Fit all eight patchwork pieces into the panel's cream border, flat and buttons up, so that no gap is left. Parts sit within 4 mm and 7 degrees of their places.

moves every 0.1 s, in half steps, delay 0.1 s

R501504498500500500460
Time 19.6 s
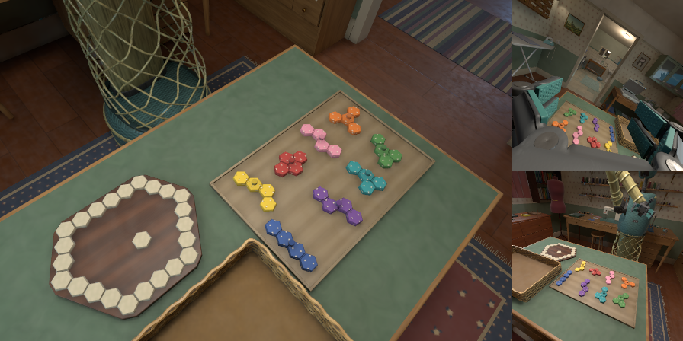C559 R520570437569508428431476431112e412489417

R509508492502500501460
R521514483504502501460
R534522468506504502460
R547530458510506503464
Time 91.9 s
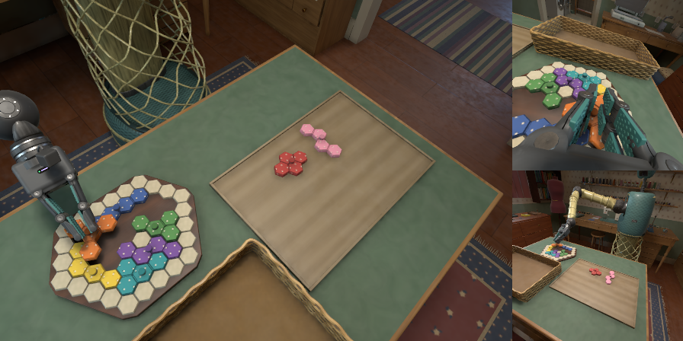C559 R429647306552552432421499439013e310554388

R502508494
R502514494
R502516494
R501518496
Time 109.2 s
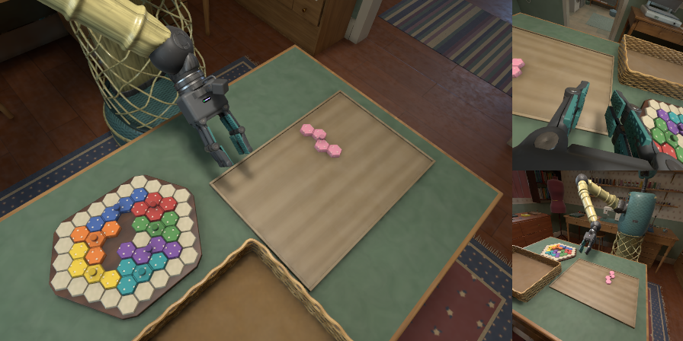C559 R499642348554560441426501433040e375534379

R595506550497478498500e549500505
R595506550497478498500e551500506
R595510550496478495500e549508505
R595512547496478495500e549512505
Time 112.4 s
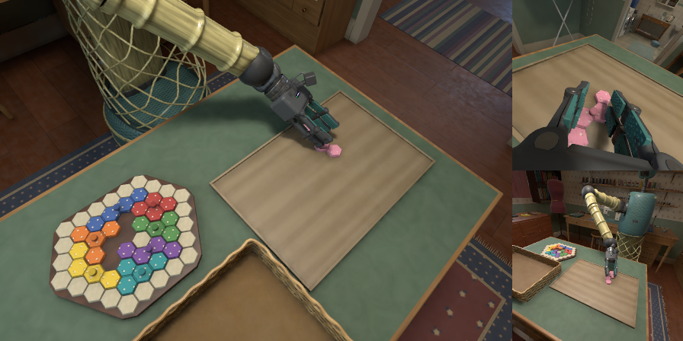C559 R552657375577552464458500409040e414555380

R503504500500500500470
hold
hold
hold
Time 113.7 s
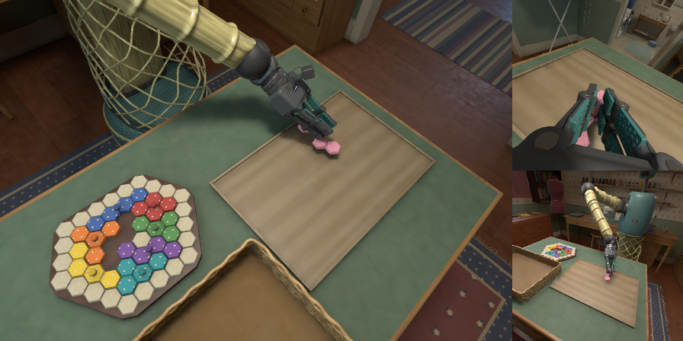C559 R548651373576552462455500411013e412550380

R417472444502520501500
R408480439500522500500e413460491
R408486439500524500500e412464493
R408490439500524500500
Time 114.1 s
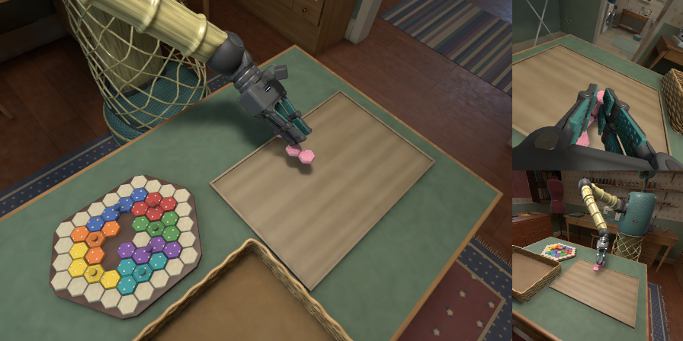C559 R529644361570552451443500418013e397543378

R406490438500524503500
R403494439500524503500
R406496438500524500500
R406500438500524500500e410490499
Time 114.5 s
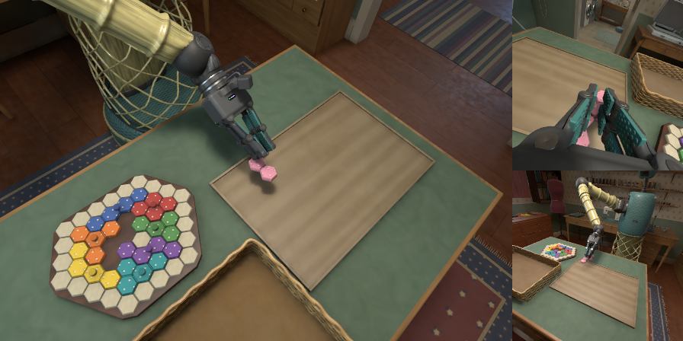C559 R506641347559552439428500431013e377541376

R406500438500524500500e415488503
R406502438499524502500
R406502438499524502500
R405504437500524500500
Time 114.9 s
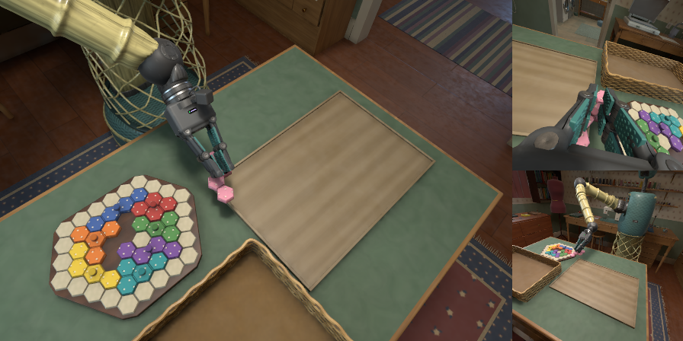C559 R487641335549552430418500442013e366540376

R406506438500524500500
R406510438500524500500
R406510438500524503500
R405512440500524503500e422506513
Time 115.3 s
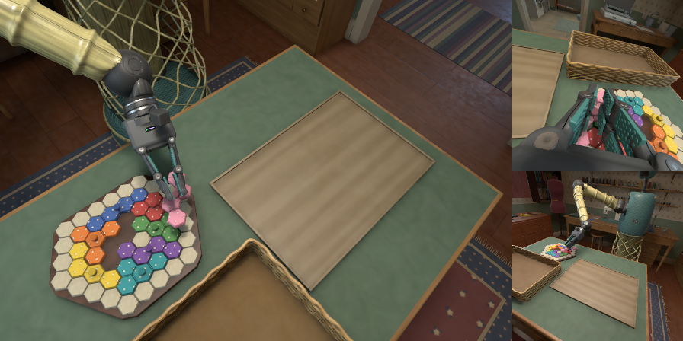C559 R466642322537552423410500457013e351543377

R409512441500522500500e426508514
R419518445500520500500e433516512
R433520456499518502500
R452520468499514502500
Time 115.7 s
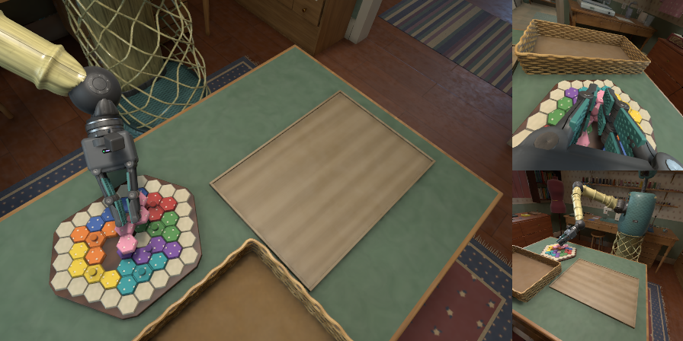C559 R446645309523553418404500472013e338547379

R467518477500510500500
R483516487
R495514494
hold
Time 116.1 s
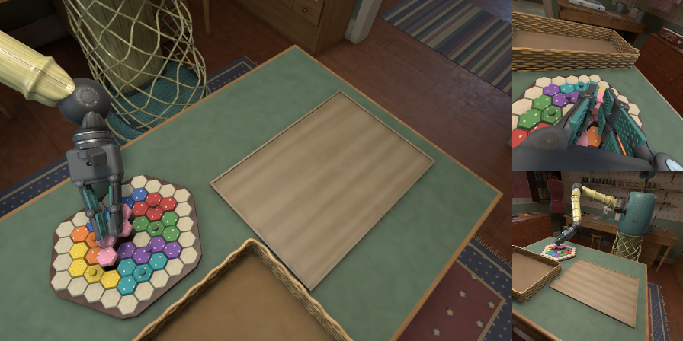C559 R440647306520553417403500477013e336549379

hold
hold
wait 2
R501506498500502500500
R500510500500504500500
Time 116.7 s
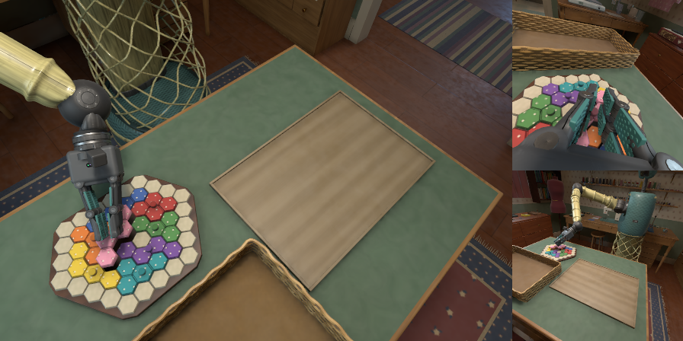C559 R440648306520553417403500477013e336549378

R502514501
R504514501
R503512500
R503514500
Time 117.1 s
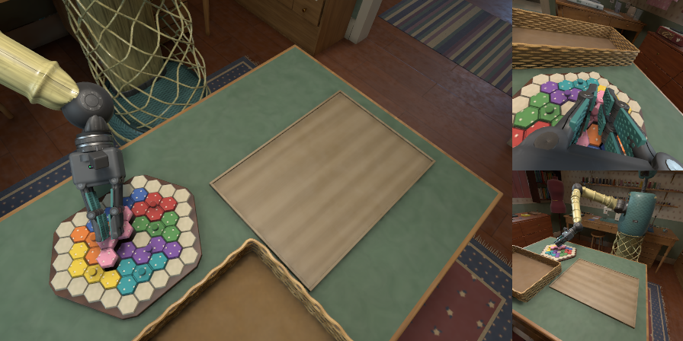C559 R440650306518553417402500478013e337550378

R501514498
R501514498
R503514500
R503514500
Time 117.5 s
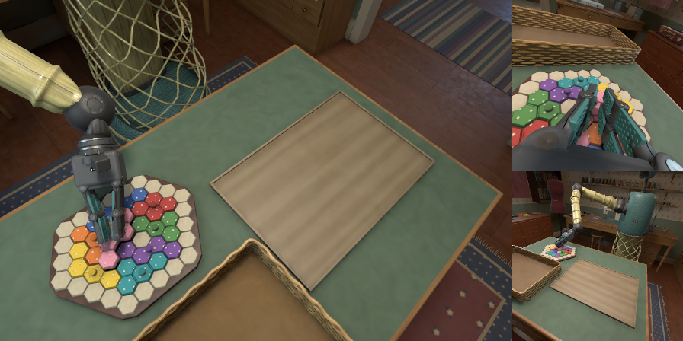C559 R440653306518553417402500478013e338551377

R504514498
R501512498
R501510498
R501512498
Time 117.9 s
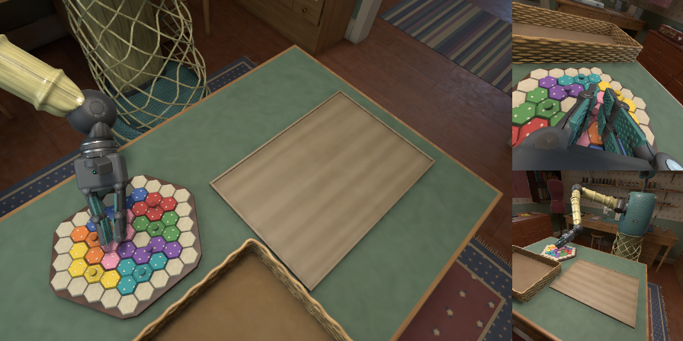C559 R440654306519552417402500478013e339552377

hold
hold
hold
hold
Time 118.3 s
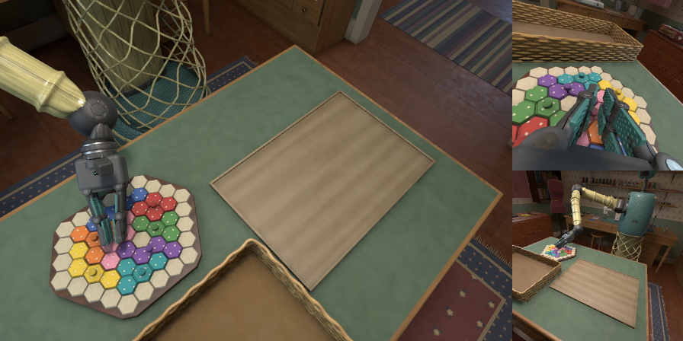C559 R440655306518552417402500478013e340552377

R504500498
R504496498499500502500
R503496500493500500500
R502498501490502500500
R502504501493502500500
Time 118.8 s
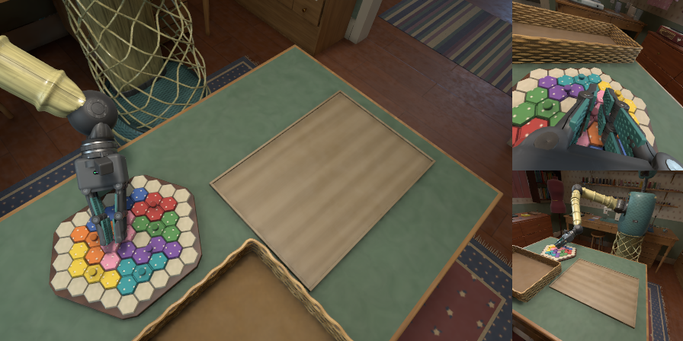C559 R441654306519551416402499478013e340552377

R503510500
R501512498
R503512500
R503510500
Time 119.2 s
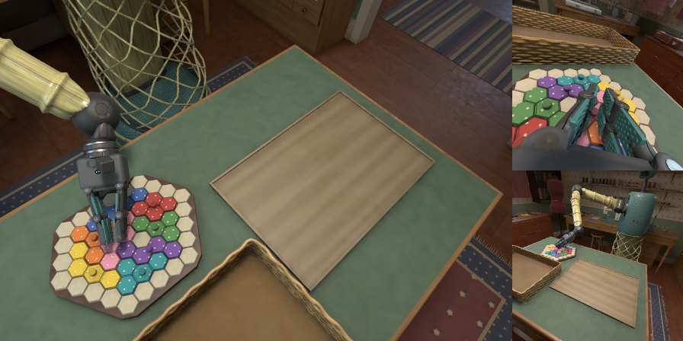C559 R440655306518548414402499479013e340554376

R503512500
hold
hold
R503510500
R503508500502500501510
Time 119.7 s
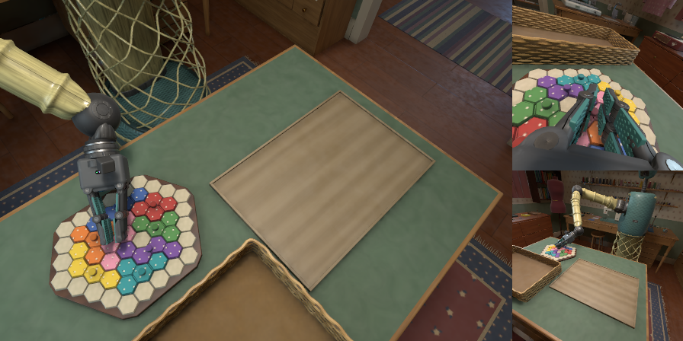C559 R440655307518547414402499479013e341554376

R503506500502500501507
R501506498
hold
R501504498
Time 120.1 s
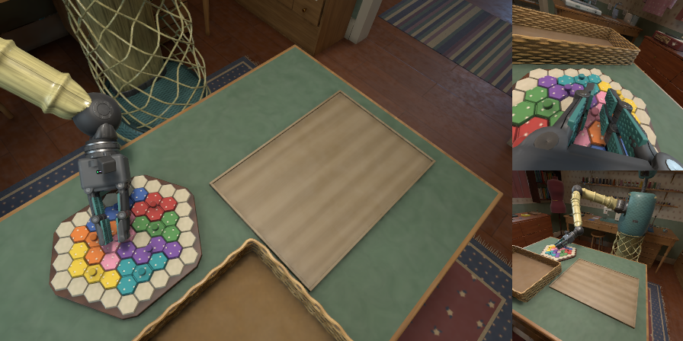C559 R441655307518548414402499479020e341554376

R501496498
R500482500500500500520
R501462506500498500500
R503446515502498501500
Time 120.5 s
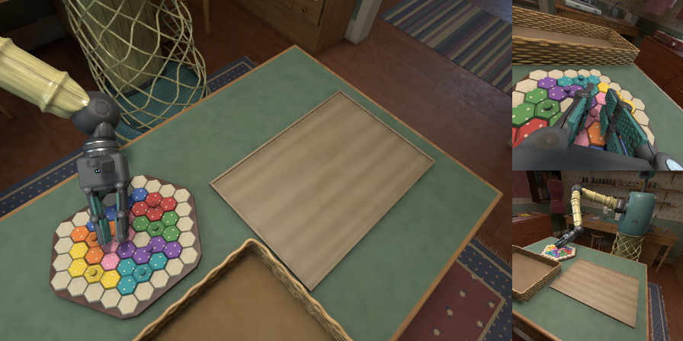C559 R440654307518548414402499479020e339553377

R506436532504498501500
R506432548506498502500e438468528
R504438564507496500500e437472530
R507448573509494502540e435480528
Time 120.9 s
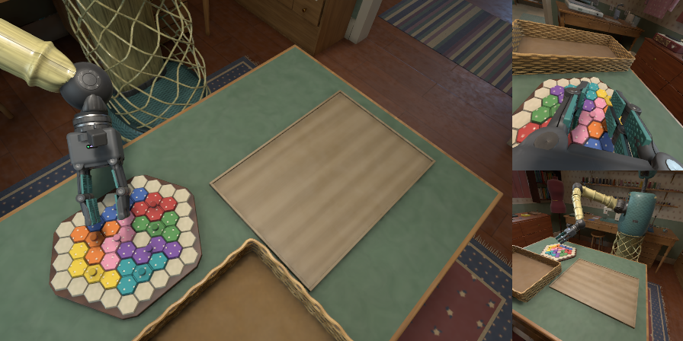C559 R441638315520551416403499477040e330546382

R506460580510494503540e439486527
R508468582510494503540
R507478576509496502534
R506488565506496502500
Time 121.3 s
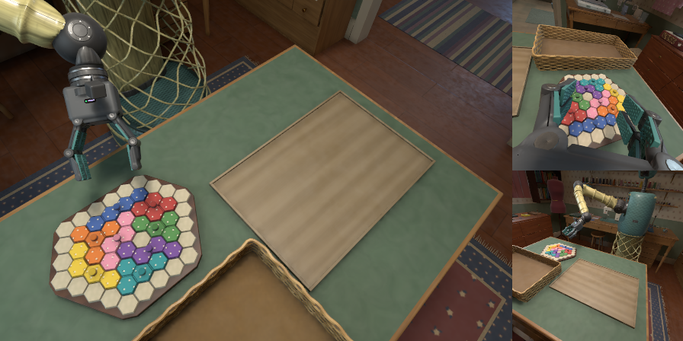C559 R441630330523556420404500473084e324543384

R505500549506496502500
R503508535
R504510521
R504510508502500501500
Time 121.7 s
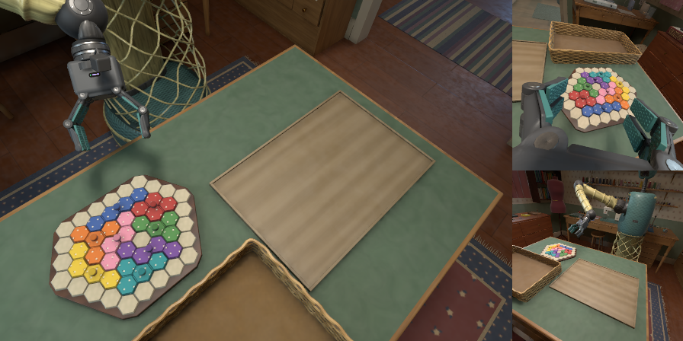C559 R442628342524559423405500470100e322542386

hold
hold
hold
hold
